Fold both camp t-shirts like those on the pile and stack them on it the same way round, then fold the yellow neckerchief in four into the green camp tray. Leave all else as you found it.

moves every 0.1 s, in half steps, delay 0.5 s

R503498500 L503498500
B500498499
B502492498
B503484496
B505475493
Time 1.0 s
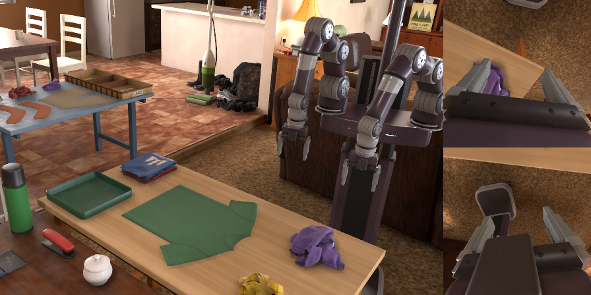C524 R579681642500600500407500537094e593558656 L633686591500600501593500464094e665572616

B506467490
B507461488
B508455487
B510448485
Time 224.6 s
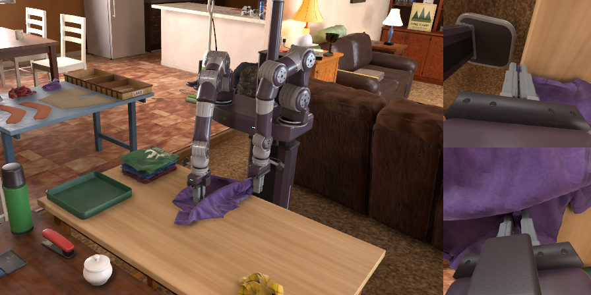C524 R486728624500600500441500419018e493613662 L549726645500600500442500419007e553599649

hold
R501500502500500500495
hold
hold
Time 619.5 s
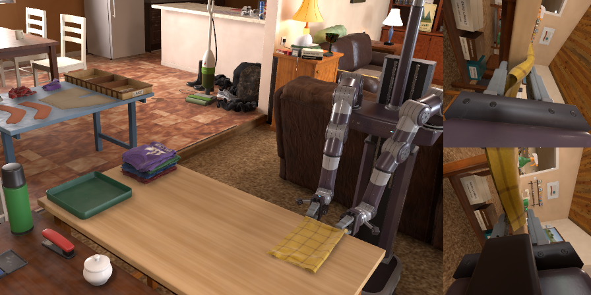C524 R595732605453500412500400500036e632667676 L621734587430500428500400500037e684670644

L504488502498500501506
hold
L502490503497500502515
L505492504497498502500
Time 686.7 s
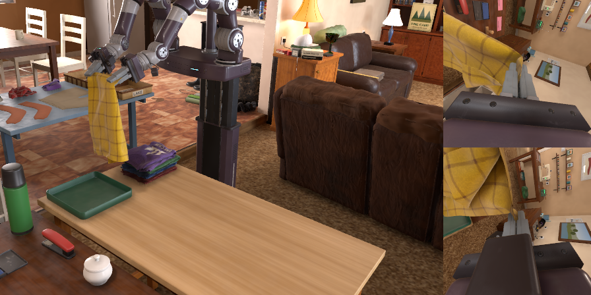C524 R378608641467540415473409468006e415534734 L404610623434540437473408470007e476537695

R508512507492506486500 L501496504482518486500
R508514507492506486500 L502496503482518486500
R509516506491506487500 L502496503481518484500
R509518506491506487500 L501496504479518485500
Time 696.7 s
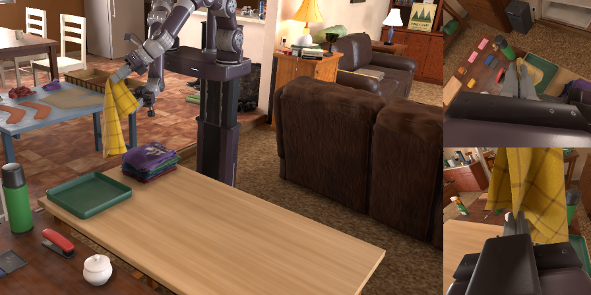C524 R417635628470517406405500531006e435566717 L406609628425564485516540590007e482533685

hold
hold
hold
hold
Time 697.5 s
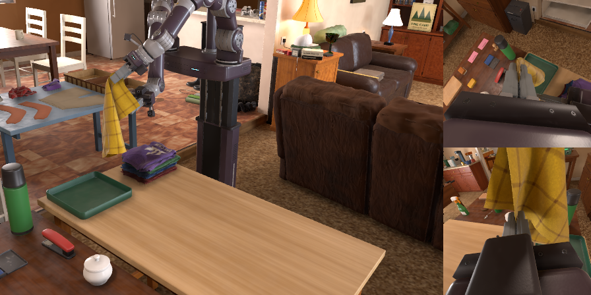C524 R417635628470517406405500531006e435566717 L406609628425564485516540590007e482533685

hold
hold
hold
hold
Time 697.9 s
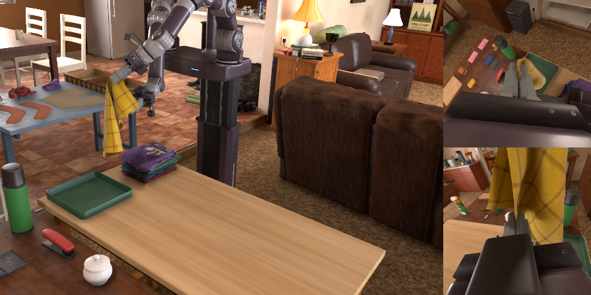C524 R417635628470517406405500531006e435566717 L406609628425564485516540590007e482533685

hold
hold
hold
hold
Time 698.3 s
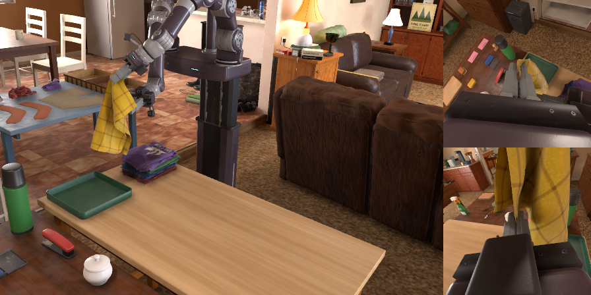C524 R417635628470517406405500531006e436566717 L406609628425564485516540590007e482533685

hold
hold
hold
hold
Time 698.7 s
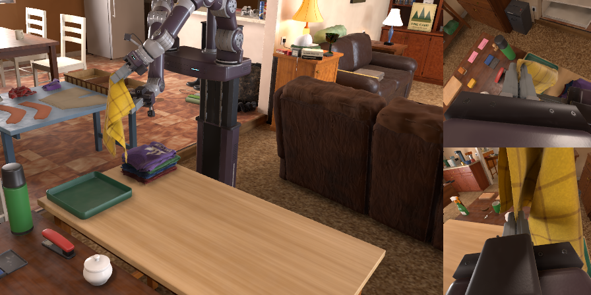C524 R417635628470517406405500531006e436566717 L406609628425564485516540590007e482533685

hold
hold
hold
hold
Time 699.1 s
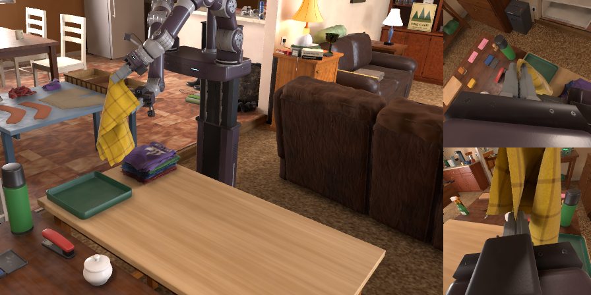C524 R417635628470517406405500531006e436566717 L406609628425564485516540590007e482533685

hold
hold
hold
hold
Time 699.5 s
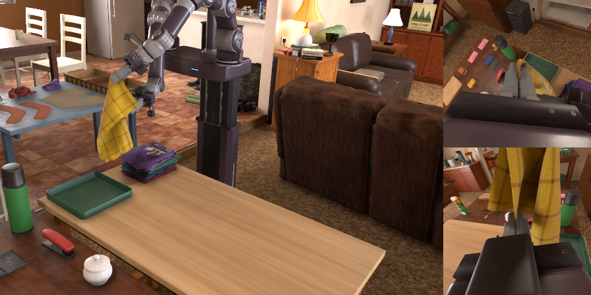C524 R417635628470517406405500531006e436566717 L406609628425564485516540590007e482533685

hold
hold
hold
hold
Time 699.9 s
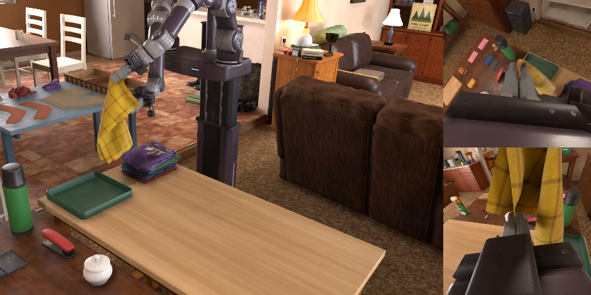C524 R417635628470517406405500531006e435566717 L406609628425564485516540590007e482533685

hold
hold
hold
hold
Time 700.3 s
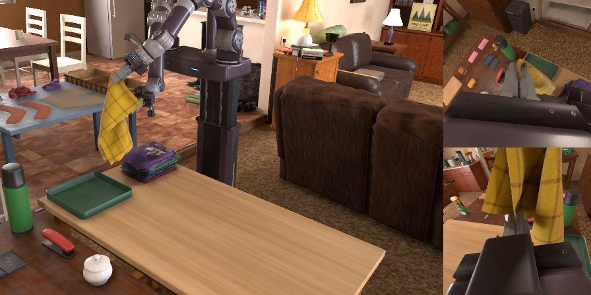C524 R417635628469517406405500531006e435566717 L406609628425564485516540590007e482533685

hold
hold
hold
hold
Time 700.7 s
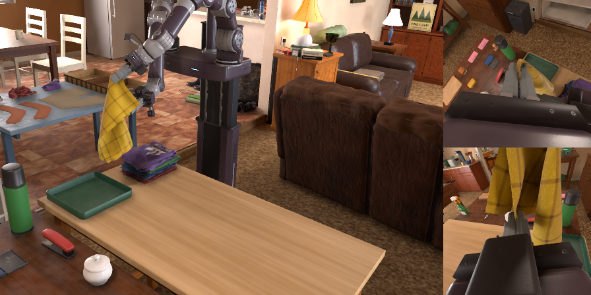C524 R417635628470517406405500531006e435566717 L406609628425564485516540590007e482533685

hold
hold
hold
hold
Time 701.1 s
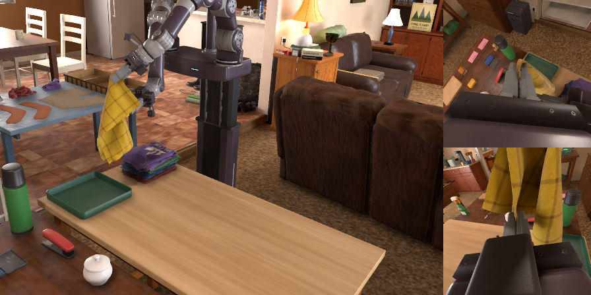C524 R417635628470517406405500531006e435566717 L406609628425564485516540590007e482533685

hold
hold
hold
hold
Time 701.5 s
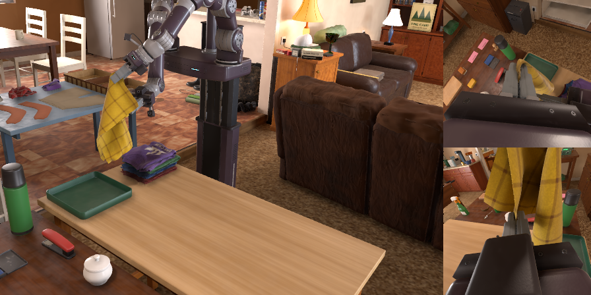C524 R417635628469517406405500531006e436566717 L406609628425564485516540590007e482533685

hold
hold
hold
hold
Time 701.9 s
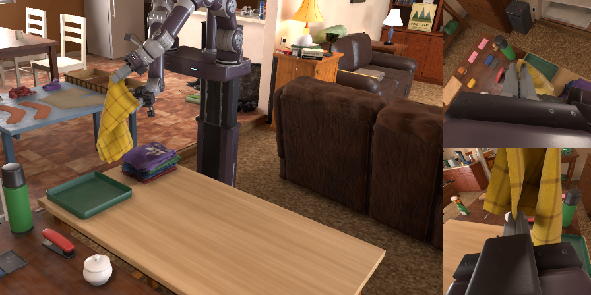C524 R417635628470517406405500531006e435566717 L406609628425564485516540590007e482533685

hold
hold
hold
hold
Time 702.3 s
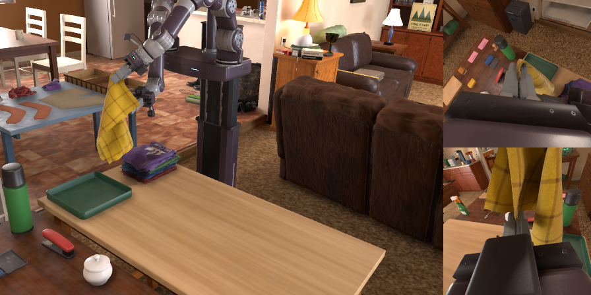C524 R417635628470517406405500531006e435566717 L406609628425564485516540590007e482533685

hold
hold
hold
hold
